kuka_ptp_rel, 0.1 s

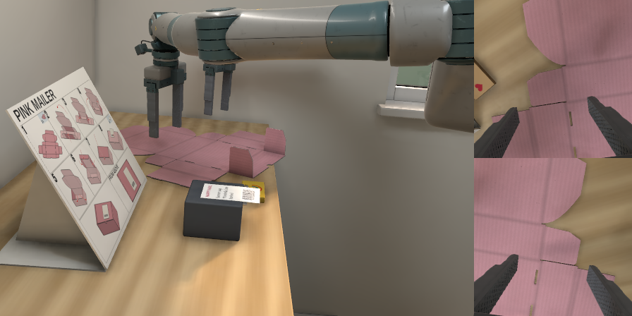R joints 75 27 -70 62 -105 94 -149, 761 -248 95, -2 5 -100, 0 -100 -5, 100. L joints 82 7 -85 52 84 -86 44, 763 39 95, -1 -4 -100, 0 -100 4, 100. Torso joints 798. Base. Camera 37 1199 475, 39 -87 -31, -90 -43 8

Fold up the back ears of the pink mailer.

L: PTP_REL {A1 -0.04, A2 0.36, A3 0.15, A4 0.50, A5 0.02, A6 0.15, A7 0.00}
